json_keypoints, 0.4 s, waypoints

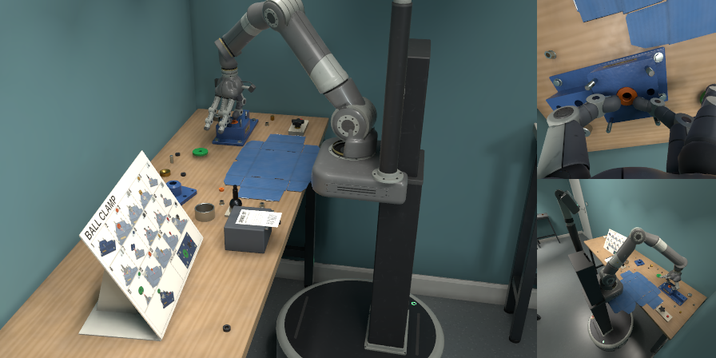R 543 -309 70, -1 -4 -100, 28 96 -4, 18, tips 0 -21 159, 30 125 157, 0 21 163, -30 125 157. Base. Camera -110 1823 953, 21 -87 -45, -97 -23 -1
{"arm": {"points": [544.8, -304.8, 189.9, 538.2, -327.6, 70.7, 548.8, -290.7, 69.2], "thumb": [0.0, -21.1, 159.3], "index": [30.3, 124.7, 157.0], "middle": [0.0, 20.6, 162.7], "ring": [-30.3, 124.5, 157.0]}, "base": [0.0, 0.0, 0.000]}

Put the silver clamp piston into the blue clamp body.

{"arm": {"points": [572.7, -346.3, 233.1, 566.3, -371.2, 113.8, 581.5, -329.4, 112.6], "thumb": [0.0, -24.7, 158.5], "index": [30.3, 125.0, 156.7], "middle": [0.0, 23.3, 160.6], "ring": [-30.3, 125.0, 156.7]}}
